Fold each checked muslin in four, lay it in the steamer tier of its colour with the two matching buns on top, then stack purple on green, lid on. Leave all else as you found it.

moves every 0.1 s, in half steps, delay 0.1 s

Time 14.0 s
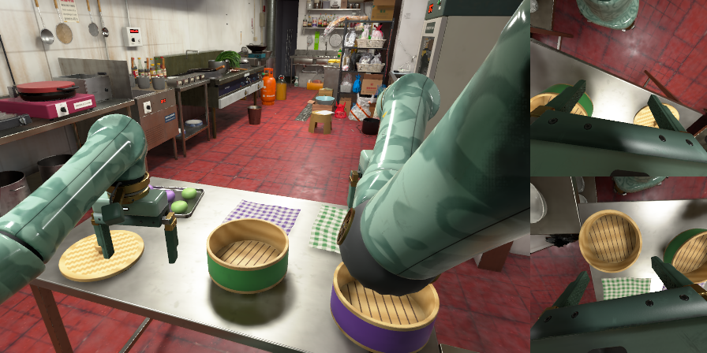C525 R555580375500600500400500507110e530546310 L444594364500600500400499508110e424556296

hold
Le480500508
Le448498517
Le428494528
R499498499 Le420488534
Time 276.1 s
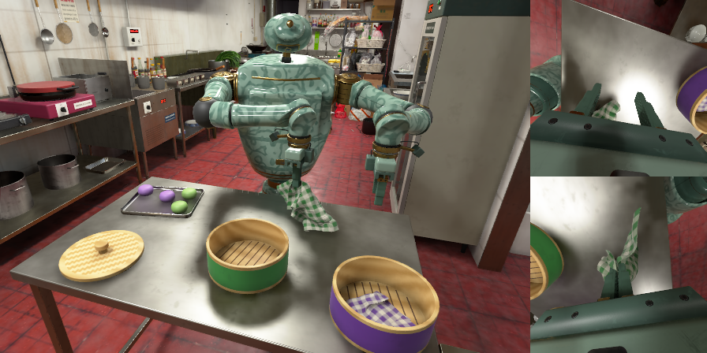C525 R526604467500600500536500593003e457554489 L580605444500600500478500402060e623562502

R513416491501496499500
R513416491e523450501
R513416491500498500500
R515418492
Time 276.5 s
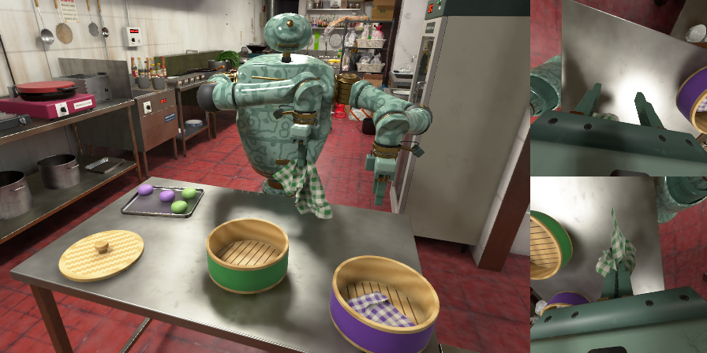C525 R529586465500600501533499594003e461542490 L580605444500600500478500402060e623562502

R513422494500498500500
R510434493
R507450496500498500500
R504472499
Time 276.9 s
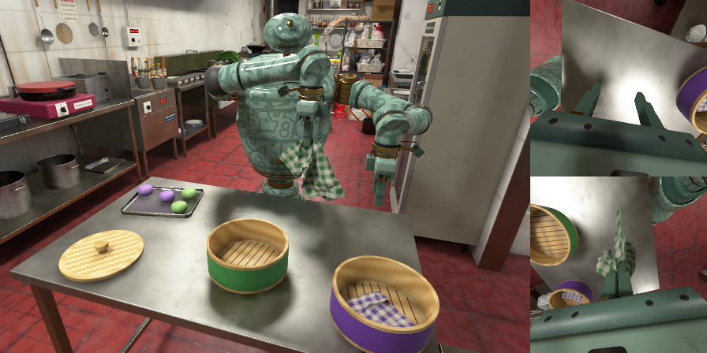C525 R532571463500600501532499595003e466532492 L580605444500600500478500402060e623562502

hold
hold
hold
hold
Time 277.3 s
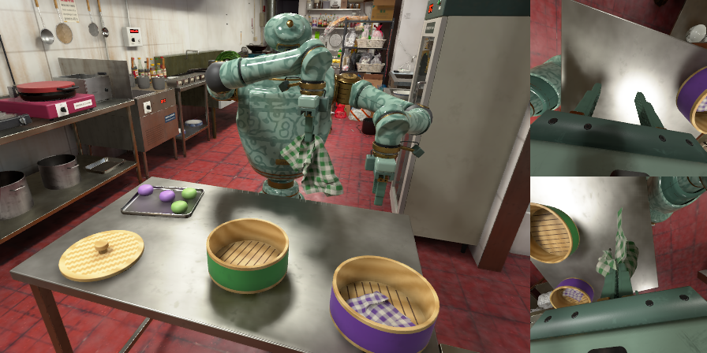C525 R532570463500600501532499595003e466531492 L580605444500600500478500402060e623562502

hold
hold
hold
hold
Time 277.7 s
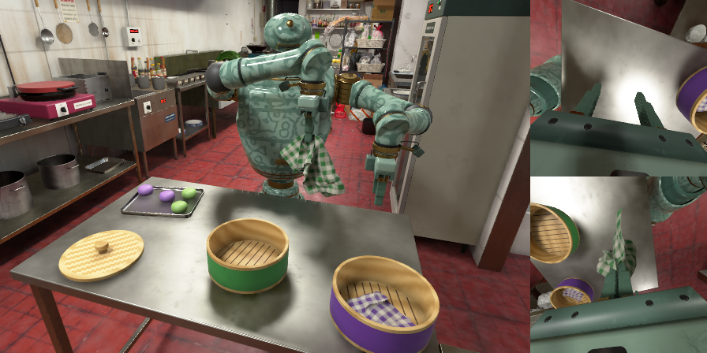C525 R532570463500600501532499595003e466531492 L580605444500600500478500402060e623562502

hold
hold
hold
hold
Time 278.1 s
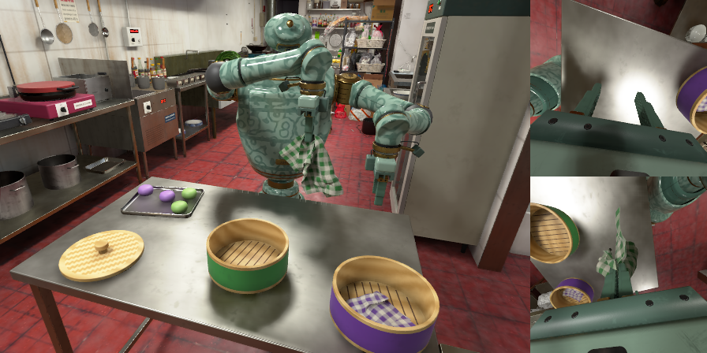C525 R532570463500600501532499595003e466531492 L580605444500600500478500402060e623562502

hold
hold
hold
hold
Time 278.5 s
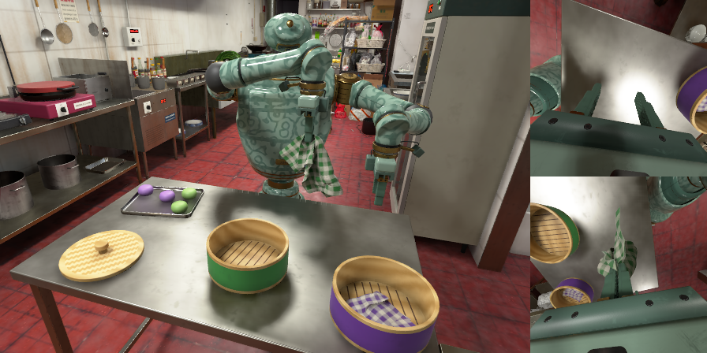C525 R532570463500600501532499595003e466531492 L580605444500600500478500402060e623562502

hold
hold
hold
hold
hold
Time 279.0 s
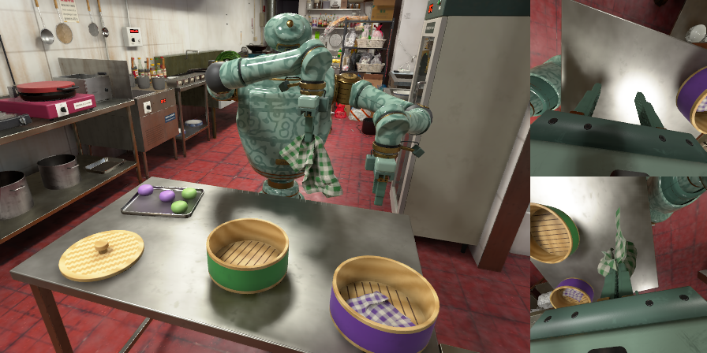C525 R532570463500600501532499595003e466531492 L580605444500600500478500402060e623562502

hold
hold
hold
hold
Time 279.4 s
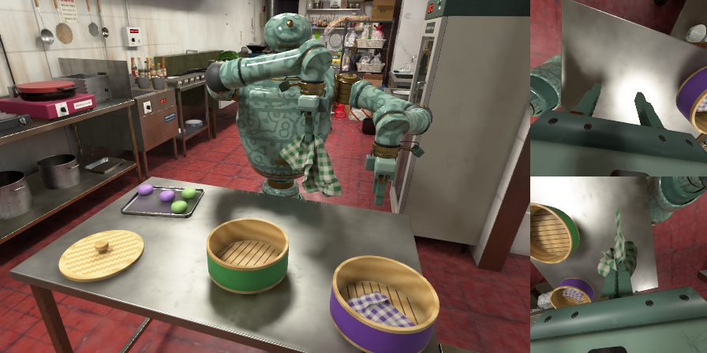C525 R532570463500600501532499595003e466531492 L580605444500600500478500402060e623562502

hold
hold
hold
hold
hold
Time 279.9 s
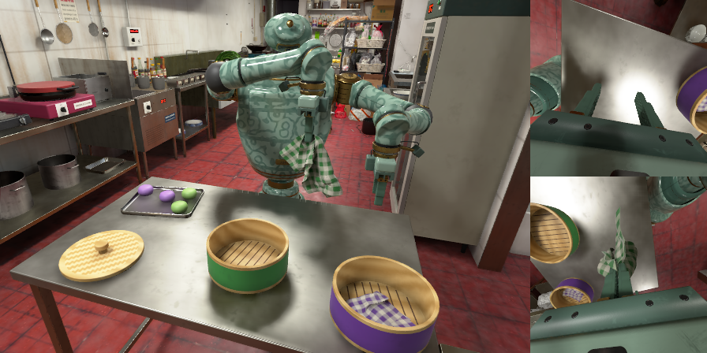C525 R532570463500600501532499595003e466531492 L580605444500600500478500402060e623562502

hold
L493480501505504512530
L485460498507506523500
L482448495508508530500
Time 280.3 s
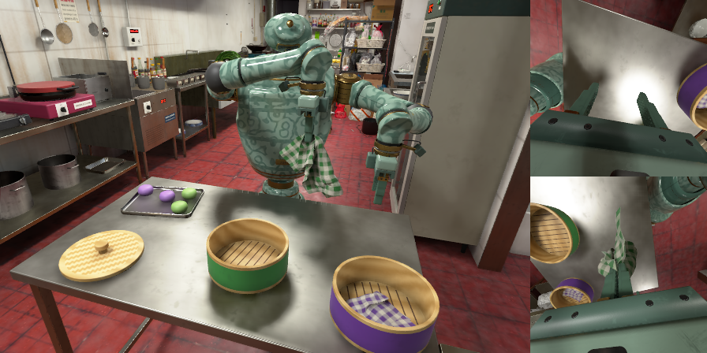C525 R532570463500600501532499595003e466531492 L578601444492600503475501403090e623561501

L480446496510510532500
L478444496508510533500
L475446496510508534500
L472452499511510533500
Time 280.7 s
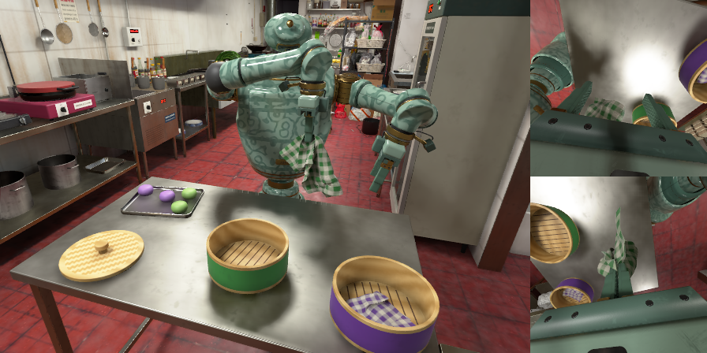C525 R532570463500600501532499595003e466531492 L573590443468594511468500405090e621558500

L469460501511510533500
L467468503513510532500
L467470503513510532500
L467474503513510529500
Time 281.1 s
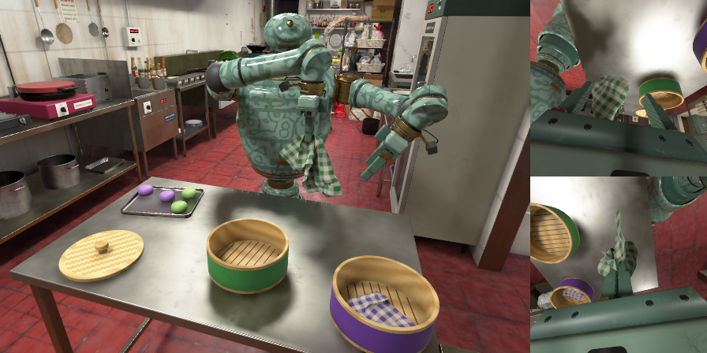C525 R532570463500600501532499595003e466531492 L566582443448582523460500408090e617556497

L473482503512508525500
L481490503506506516500
hold
hold
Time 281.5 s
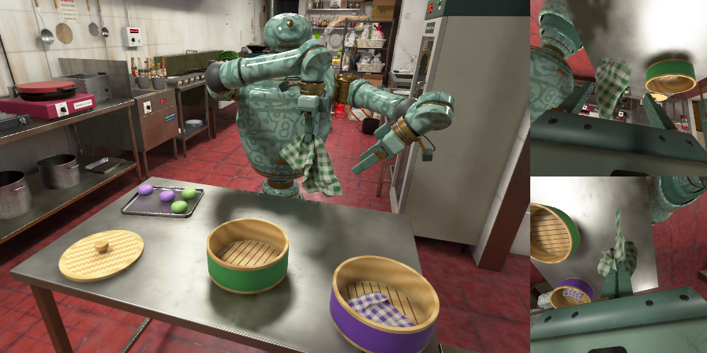C525 R532570463500600501532499595003e466531492 L562580444439574530456500410090e614557495

L501498501
R500498500500498500500
R496498496500490500500
R493500490500478500500
R491500484497472500500
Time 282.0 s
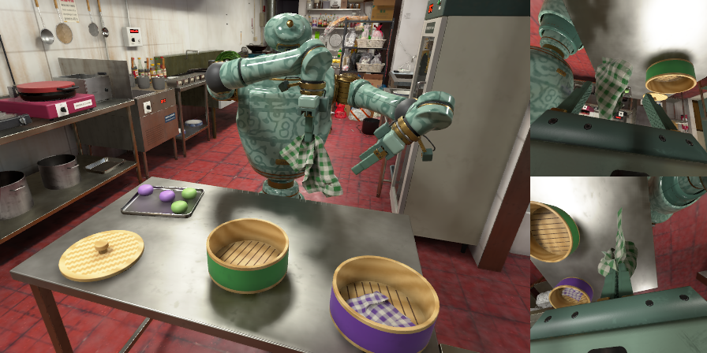C525 R531570462500600501527499596003e467532492 L563580444439574529456500410090e614556495

R491498484497468500500
R489498485500466500500
R489498485500468500500
R491500484500468500500
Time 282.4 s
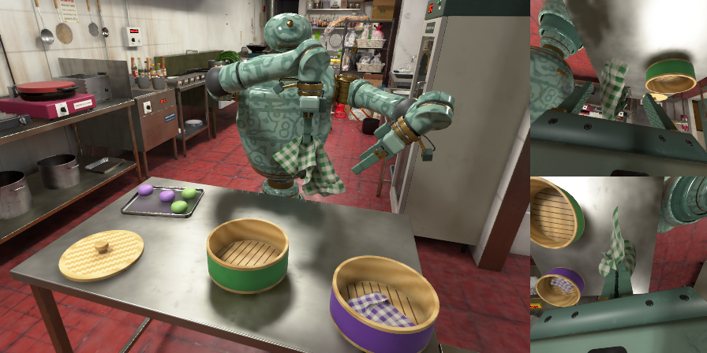C525 R529570459500600500503500600003e467535491 L563580444439574529456500410090e614556495

R491500484499466501500
R490500482497466500500
R488498484499468499500
R488498484500468500500e504518499
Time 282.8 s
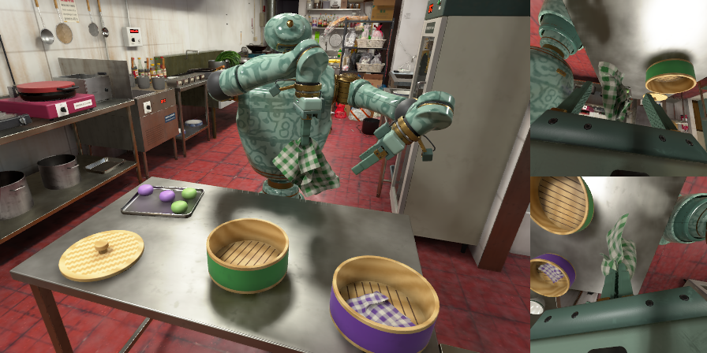C525 R527570455500600500478500597003e467538491 L563580444439574529456500410090e614556495

R491498484499466501500
R491500484499466501500
R492498485500468500500e500496503
R491498487499470499500e501498499
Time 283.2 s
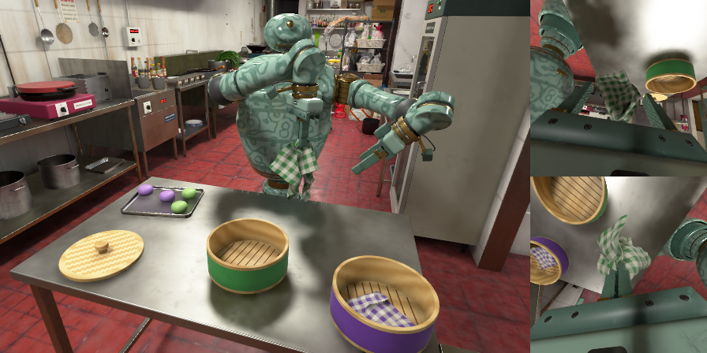C525 R525570451500600500457500590003e469540490 L563580443439574529456500410090e614557495

R492498488497474500500
R495500494
R499498499500496500500
hold
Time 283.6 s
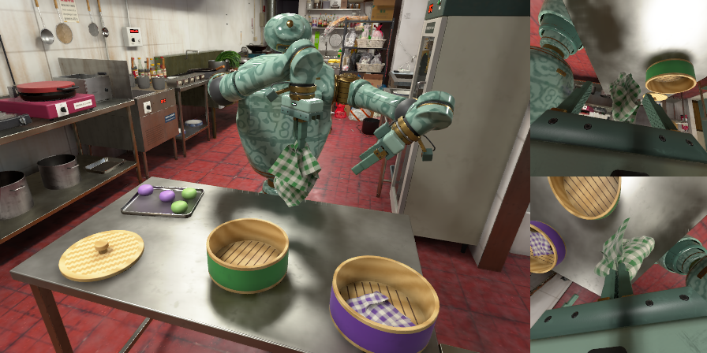C525 R524570449500600499441501581003e469540491 L563580443439574529456500410090e614557495

hold
hold
hold
hold
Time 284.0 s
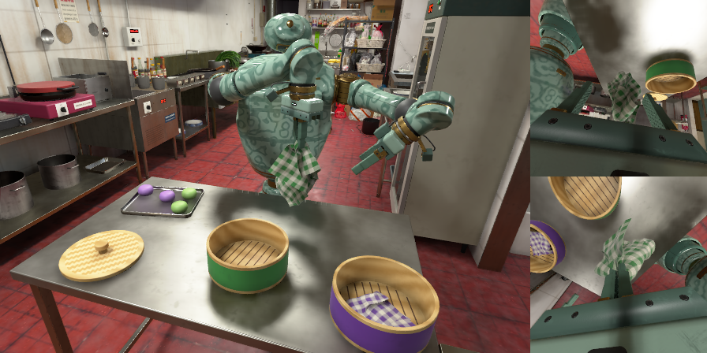C525 R524570449500600500441500581003e469540491 L563580444439574529456500410090e614557495

hold
hold
hold
hold
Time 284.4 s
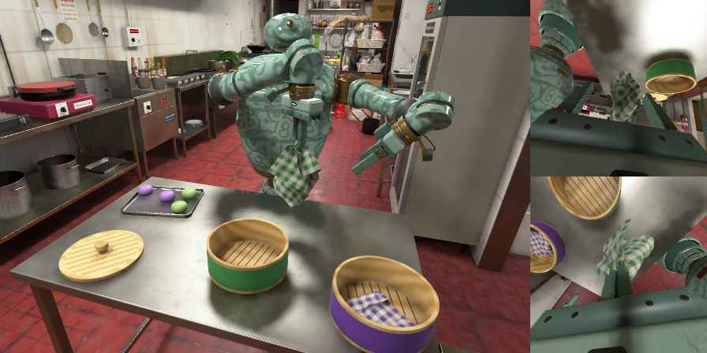C525 R524570449500600500441500581003e469540491 L563580444439574529456500410090e614557495

hold
hold
hold
hold
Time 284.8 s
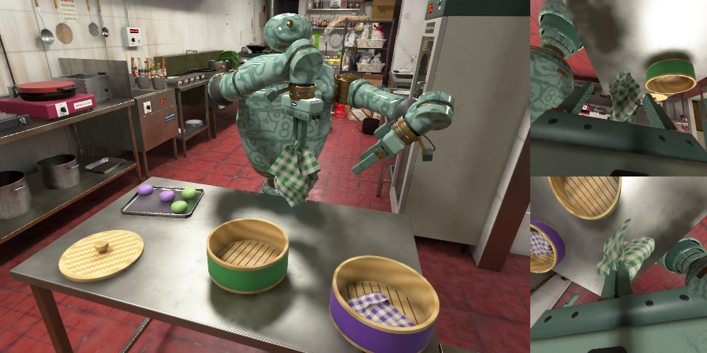C525 R524570449500600500441500581003e469540491 L563580444439574529456500410090e614557495

hold
hold
hold
hold
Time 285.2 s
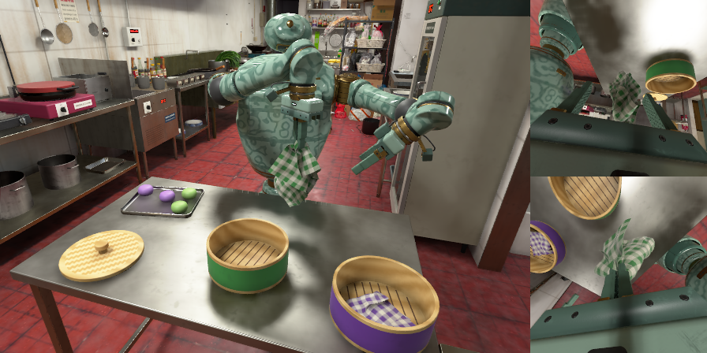C525 R524570449500600500441500581003e469540491 L563580444439574529456500410090e614557495

hold
hold
R500500503500504500500
R500500503500510500500
R500498503500516500500
